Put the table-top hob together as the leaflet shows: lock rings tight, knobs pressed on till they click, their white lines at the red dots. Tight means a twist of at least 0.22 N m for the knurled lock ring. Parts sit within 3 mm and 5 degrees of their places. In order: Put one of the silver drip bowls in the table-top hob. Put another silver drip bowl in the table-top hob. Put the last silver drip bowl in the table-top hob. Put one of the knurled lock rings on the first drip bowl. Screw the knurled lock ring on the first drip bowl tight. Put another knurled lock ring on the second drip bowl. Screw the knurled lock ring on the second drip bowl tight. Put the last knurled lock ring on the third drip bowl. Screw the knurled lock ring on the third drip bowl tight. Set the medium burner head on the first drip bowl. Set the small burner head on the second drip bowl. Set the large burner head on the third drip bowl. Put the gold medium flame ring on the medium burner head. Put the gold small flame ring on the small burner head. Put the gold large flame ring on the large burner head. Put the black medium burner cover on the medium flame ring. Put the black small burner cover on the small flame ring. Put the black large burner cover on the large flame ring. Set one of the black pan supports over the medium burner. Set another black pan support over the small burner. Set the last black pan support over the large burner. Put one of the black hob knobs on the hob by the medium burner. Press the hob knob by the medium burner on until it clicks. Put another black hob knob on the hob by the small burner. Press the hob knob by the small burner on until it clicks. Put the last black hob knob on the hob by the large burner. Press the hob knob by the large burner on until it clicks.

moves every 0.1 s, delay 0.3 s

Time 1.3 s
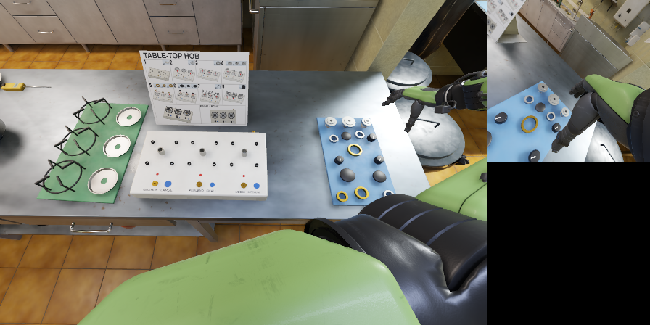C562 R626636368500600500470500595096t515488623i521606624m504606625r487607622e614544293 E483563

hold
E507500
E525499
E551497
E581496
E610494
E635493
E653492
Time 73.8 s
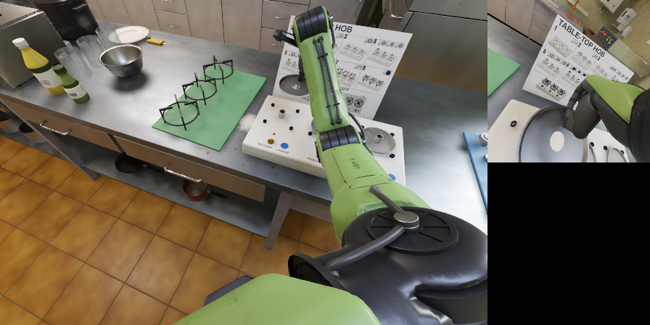C554 R545604408500600499551500586000t518538606i520551608m507545563r490542556e551595326 E474554

R498522500
hold
hold
hold
hold
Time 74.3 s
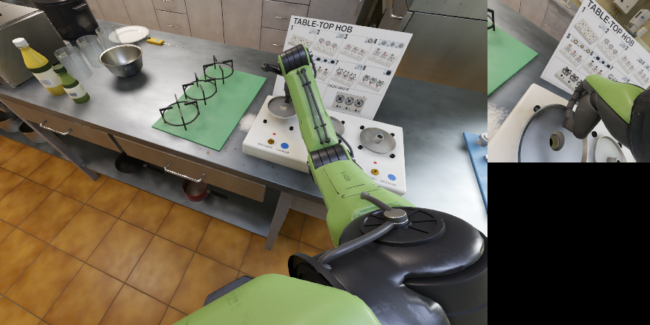C554 R539622407500600498546501589000t518538606i520551608m507545563r490542556e550602321 E474554

hold
hold
R500501500
R500503500
R500505500
R500505500501499500500
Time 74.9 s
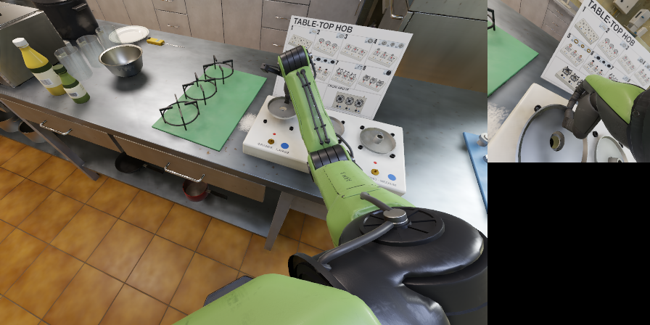C554 R539622407500600499546501589000t518538606i520551608m507545563r490542556e550602321 E474554

R500505500
R500505500t502515491i502487491r500501499
R499505500
R499506500
R500506500
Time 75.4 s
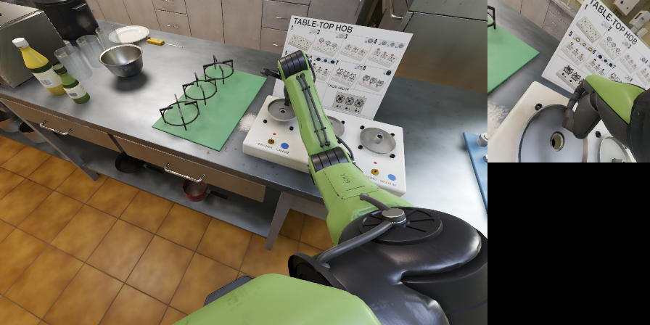C554 R539625408500600500546500589000t518538606i520551608m507545563r490543556e551604320 E474554

R500506500
R500506500500499500500
R500506501
R500507501i502485490
R501500500500500500500
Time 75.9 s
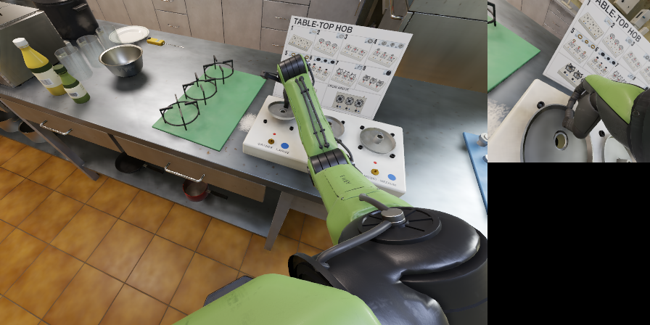C554 R539627408500600499545501589000t518539605i520552608m507545563r490543555e551604320 E474554

hold
R502499501
hold
R500497500
Ri503486488
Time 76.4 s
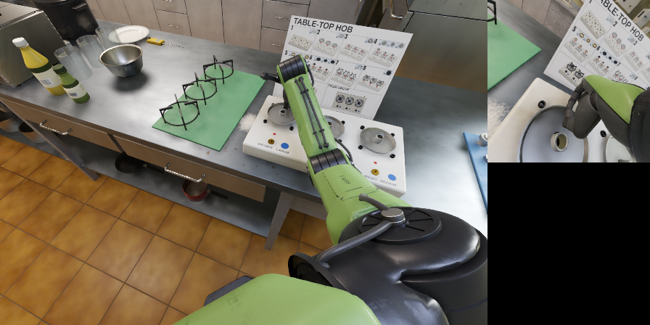C554 R539628407500600499545501589000t518539606i520551609m507545563r490543555e550604319 E474554

R500496501
R500487500
R500482500
R500487501500501500500
hold
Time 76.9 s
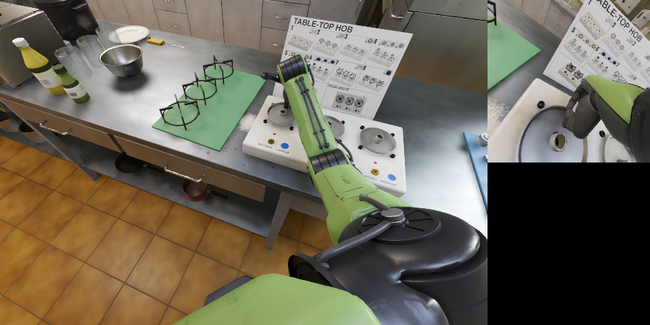C554 R539626407500600499545501589000t518538606i519551609m507545563r490543555e551604320 E474554

hold
R500498500
R501497500
hold
R500498501
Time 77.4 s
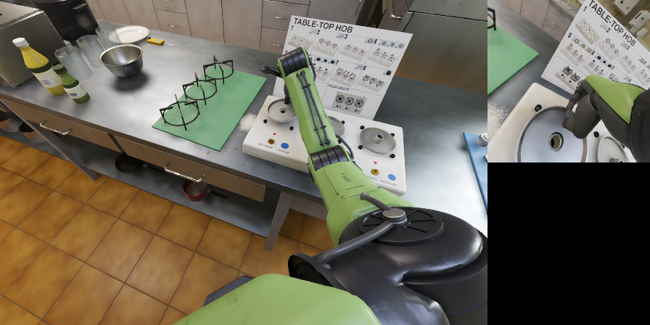C554 R539622407500600499546500589000t518538606i519551609m507545563r490543555e551603321 E474554

hold
hold
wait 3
R502500499500506503500
R505500497499512505500
R507500496499515506500
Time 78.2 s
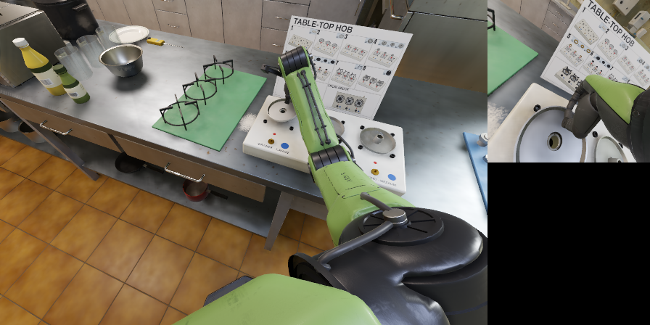C554 R540622407500600499546500589000t519538606i519551608m507545563r490543555e551603321 E474554

R507500496499516506500
R507500495500516506500
R507500494500517506500
R507500493500518506500
R506500492500518506500
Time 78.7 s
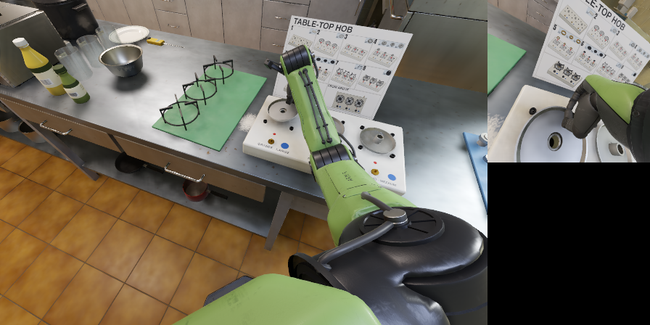C554 R542622406491600499565506576000t518538606i519551608m507545563r490543555e552602322 E474554

R504499494501513504500
R502498496501507502500
R501498498500503501500
hold
R499498500
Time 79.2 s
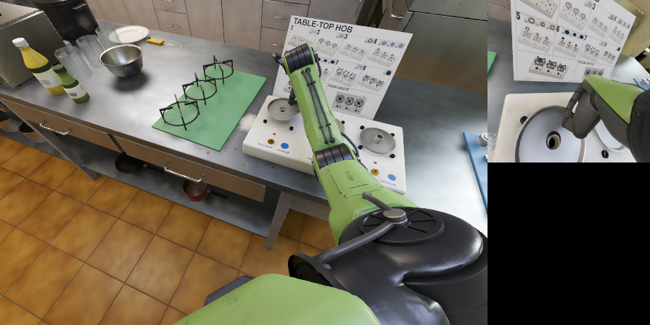C554 R545622403483598504582512555000t519538606i519551608m507545563r490543555e553602321 E474554

hold
hold
hold
hold
hold
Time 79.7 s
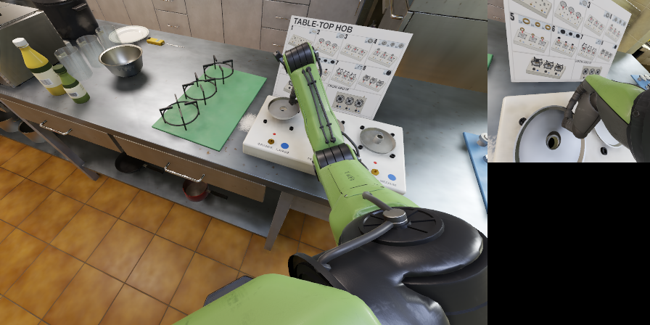C554 R545621402482598504583513554000t519538606i519551608m507545563r490543555e553601321 E474554

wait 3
R500500499
R500502498
R500503498
R499504499
R499505500
R499505500
R500505500
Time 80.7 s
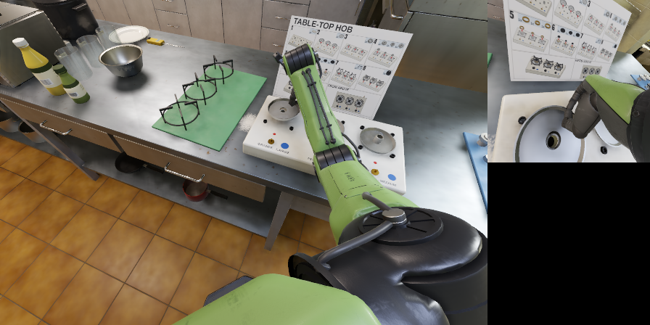C554 R545622402482598504583512554000t519538606i519551608m507545563r490543555e553602321 E474554

R500505500
R500505500i503487491
R500504500
R500504500
R500505500
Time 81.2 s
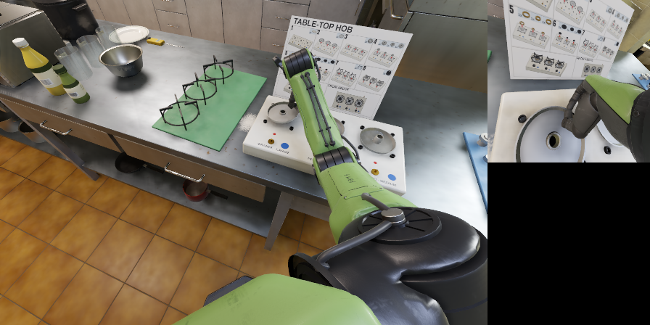C554 R545625402482598504583513554000t519537607i519550607m507545563r490543555e554603320 E474554

R500505500
R500505500
R500505500500499500500t501516488i503488492
R500505500
R500504500
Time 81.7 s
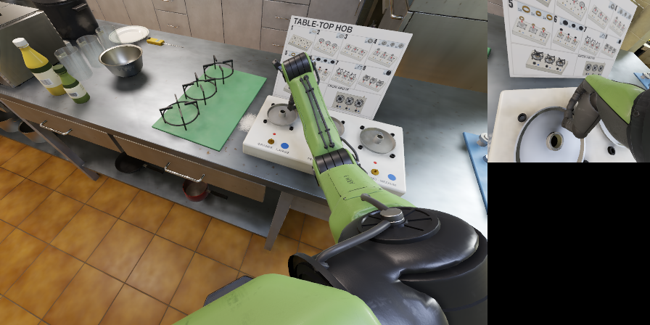C554 R545628402482598504583513554000t519538607i519550607m507545563r490543555e553604319 E474554

hold
R500500500
hold
hold
hold
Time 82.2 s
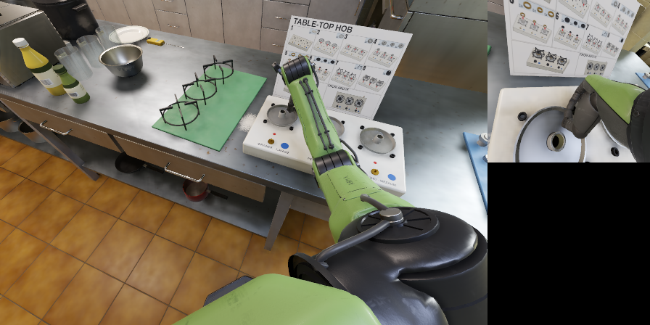C554 R544630402482598504583513555000t519537607i519550607m507545563r490543555e553604319 E474554

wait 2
R500500499t500513491i502491494
Rt500505497i501496498
Rt500499500i500501500
Rt500498500i500502500
Rt500496500i499504500
Rt500495500i499505501
Rt500492501i498514501m500499504r500498504
Rt499496500i498515501r500499505
Rt499499500i498514501m500498505r500499505
Rm500500506r500499506
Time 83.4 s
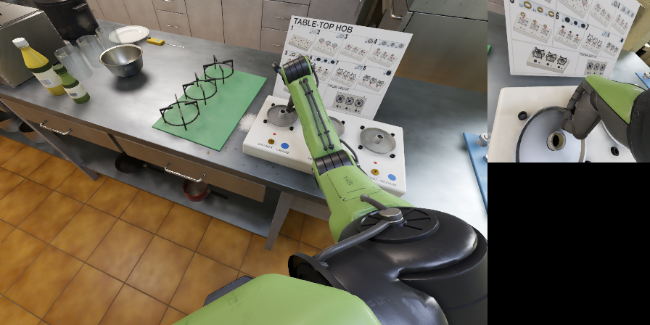C554 R545630402482598504583513555001t519533607i519553607m507545563r490543555e554604319 E474554

R499500500m500500507r500498506
R500493500t500503498i501497500m500501504r500499503
R500484500500501500500t500507497i501491498m500500499r500500499
R500477500t501511495i502487495m500500497r500500497
R499475500m500500497r500500497
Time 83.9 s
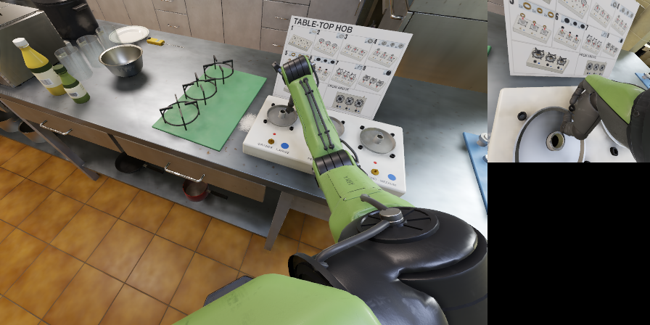C554 R545629402482598504583513555010t518531607i517568607m507543573r490540565e554604319 E474554

R500476500500498499500t499494503i499504503m500500502r500500503
R500477500499496499500t499490504m500500502
R499477501499491497500
R498477501499486495500m500500502
R498477501499483493500
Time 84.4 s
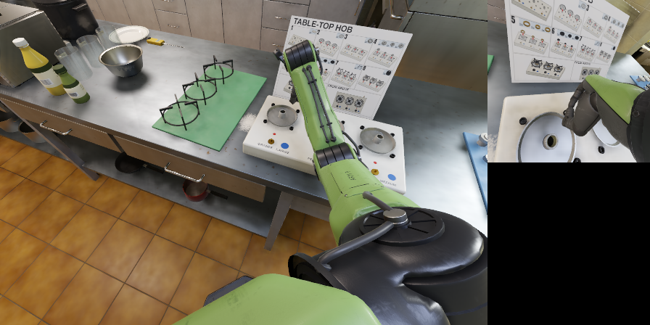C554 R545617402483598504582512556000t518537604i518560606m507543572r490540564e553600323 E474554

R498476501500482493500
R497476502500483493500
R495478504500483493500
R491482507501485495500
R488487510501487497500
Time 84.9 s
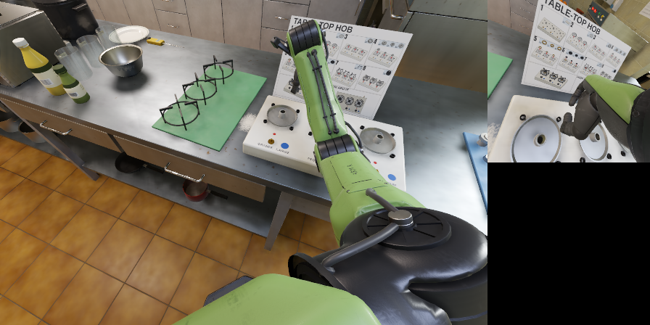C554 R544605402493600500565504576008t518531606i518564608m507543574r490541566e553596325 E474554

R491493507500492499500
hold
hold
hold
R500500500t500500501i500501501
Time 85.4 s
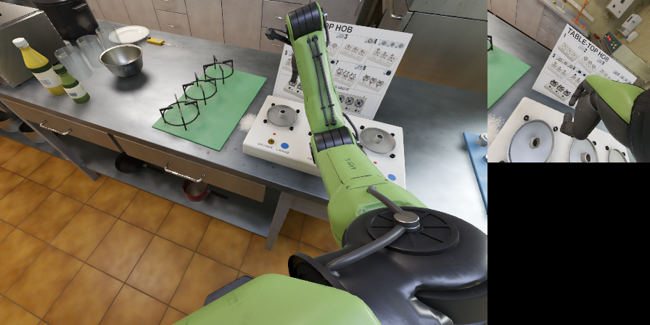C554 R541598405500600500547500588008t518531606i518564608m507543574r490541566e550593328 E474554

Rt500494508i498508510
R500500500500500500500t501481516i497523517
Rt499468516i498531514
Rt498466508i500531504
Rt499477501
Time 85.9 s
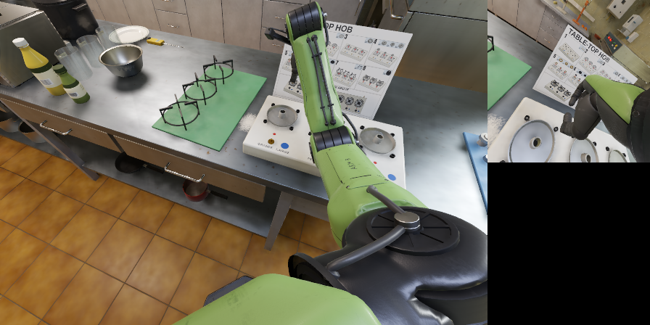C554 R541598405500600500548500588014t518527611i516569615m507543574r490541566e550593328 E474554

Rt498489499
Rt499495499
Ri500501500
B499500498
B493500489
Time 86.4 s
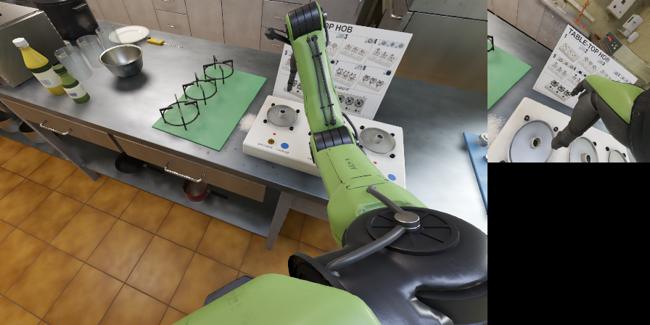C554 R541598405500600500548500588071t515488623i515605624m507543574r490541566e550593328 E474554

B484500474
R502498498 B475501455
B467502438
R503498498 B461503427
R501499499 B456504421
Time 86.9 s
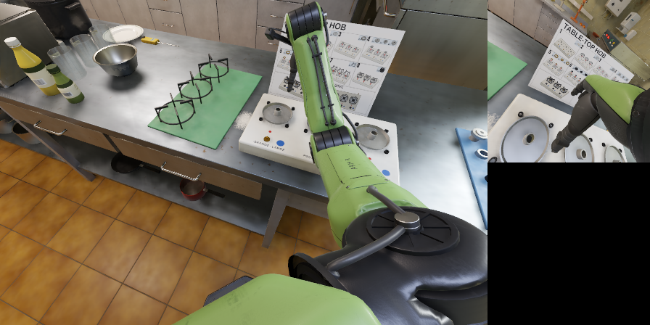C554 R541598405501600499548500588072t515488623i515606624m507543574r490541566e551593327 E474554

B454505417
B454505419
B456505424
B460504433
B466504444
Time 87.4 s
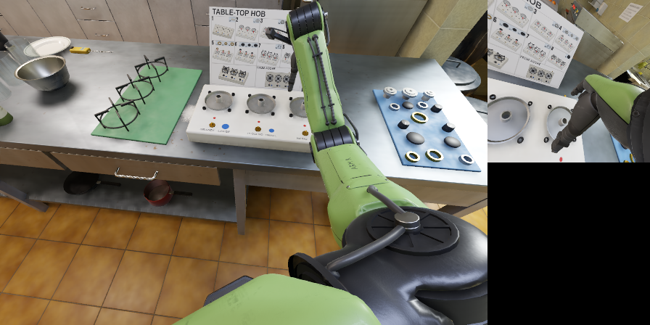C554 R541598406500600500548500588072t515488623i515606624m507543574r490541566e550593328 E474554

R498500500 B473503458
R498501501 B482502473
R498501501 B492502489
R497501502 B503502494
B513502486
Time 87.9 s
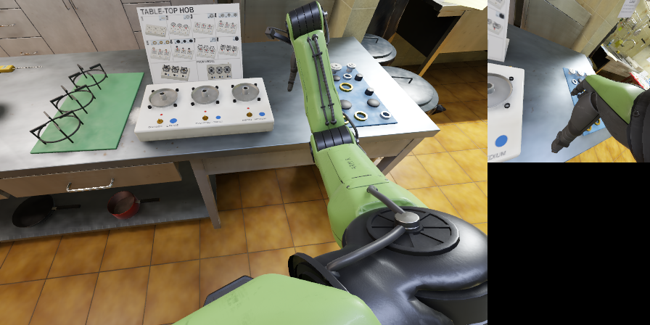C554 R541597406500600500548500588072t515488623i515606624m507543574r490541566e549593329 E474554

B522501470
R502502501 B530501454
R503501500 B538500442
B545499432
R500501502500500500500 B550498424
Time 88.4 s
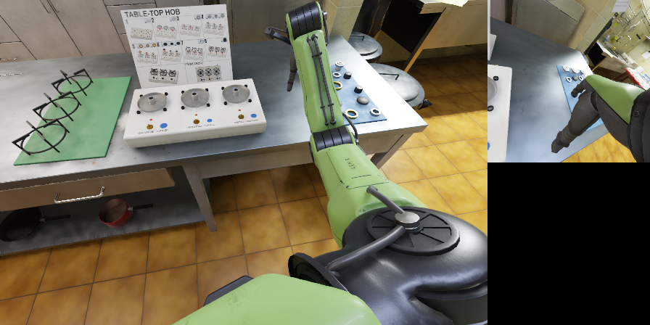C554 R541598406500600500548500588072t515487623i515606624m507543574r490541566e550593328 E474554

B555497418
B557496415
B557496414
R501500499 B556496416
B553496421
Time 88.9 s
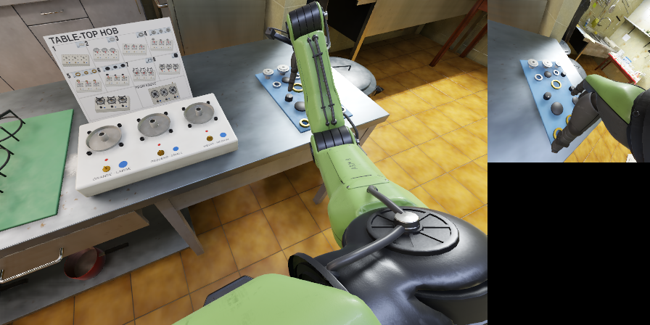C554 R541598406501600500548500588072t515487623i515606624m507543574r490541566e551593328 E474554

B549496427
B543496436
R500499499 B537497447
B529498460
R499499499 B519498474
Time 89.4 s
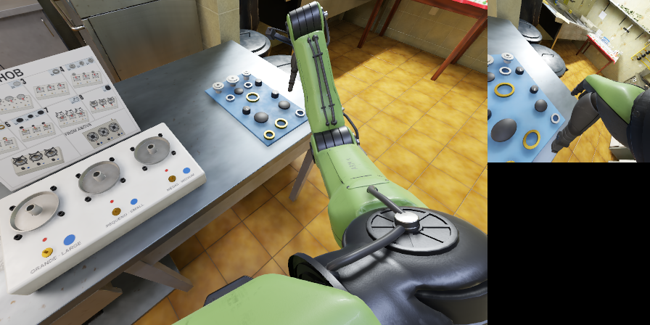C554 R541598405501600500548500588072t515487623i515606624m507543574r490541566e551593327 E474554

B509498487
R499498498
hold
hold
hold
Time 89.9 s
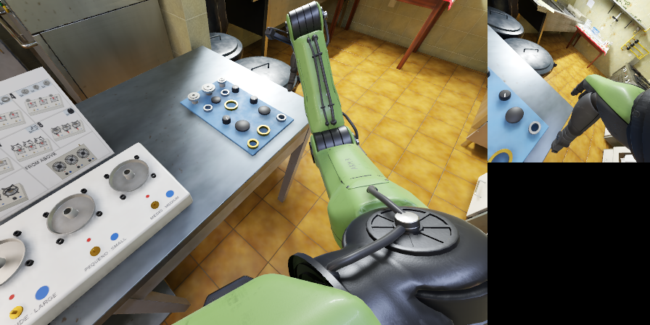C554 R541598406500600500548500588072t515487623i515606624m507543574r490541566e550593328 E474554

hold
hold
hold
R494510502500498500500t500510502i500495502 B500500500
R488522505500496500500t500517502i500489502
